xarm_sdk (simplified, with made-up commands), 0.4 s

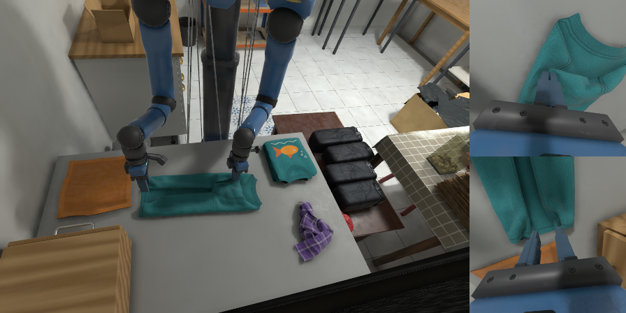R 472 -226 91, 23 6 -97, 95 18 24, 30. L 362 118 31, 16 -3 -99, 92 37 13, 2. Base. Camera 888 54 900, -59 5 -81, -5 99 10
right.set_servo_cartesian([471.7, -226.4, 91.2, 166.1, -1.0, 100.9])
right.set_gripper_position(268)
left.set_servo_cartesian([361.7, 118.5, 31.3, 172.3, 5.0, 111.5])
left.set_gripper_position(18)
base.move(0.0, 0.0, 0.0)

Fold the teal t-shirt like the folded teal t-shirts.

left.set_servo_cartesian([361.5, 118.1, 32.1, 172.3, 5.0, 111.6])
left.set_gripper_position(243)
base.move(0.1, 0.1, 0.0)
